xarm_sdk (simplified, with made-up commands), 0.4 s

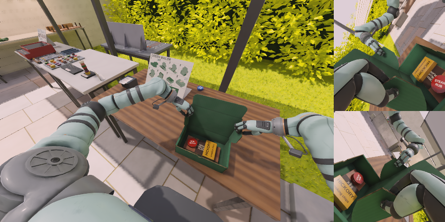R 481 -121 195, 18 27 -95, -3 96 27, 0, tips 12 34 102, 14 44 102, 4 47 103. L 484 121 195, 17 -28 -95, 4 96 -27, 0, tips 14 -35 102, 15 -45 102, 3 -47 103. Base. Head 26 42. Camera 107 36 621, 61 32 -72, 43 -90 -3
right.set_servo_cartesian([480.9, -120.9, 195.1, 164.1, 10.3, 178.7])
right.set_gripper_position(0)
right.move_thumb(12.3, 33.7, 102.1)
right.move_index(14.4, 43.5, 102.3)
right.move_middle(4.2, 46.6, 102.9)
left.set_servo_cartesian([483.8, 121.1, 195.2, -163.9, 10.1, -179.7])
left.set_gripper_position(0)
left.move_thumb(14.1, -34.7, 102.1)
left.move_index(14.8, -44.7, 102.4)
left.move_middle(3.3, -46.7, 103.2)
base.move(0.0, 0.0, 0.0)
head.move(25.7, 42.1)

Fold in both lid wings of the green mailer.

right.set_servo_cartesian([480.6, -112.7, 192.6, 164.1, 10.2, 179.7])
right.move_thumb(16.0, 53.0, 93.2)
right.move_index(17.0, 29.7, 95.5)
right.move_middle(4.2, 42.8, 101.9)
left.set_servo_cartesian([483.0, 113.5, 192.6, -164.0, 10.0, -180.3])
left.move_thumb(16.3, -53.7, 93.3)
left.move_index(16.3, -30.6, 95.4)
left.move_middle(3.8, -41.5, 101.1)
base.move(0.0, 0.1, 0.0)
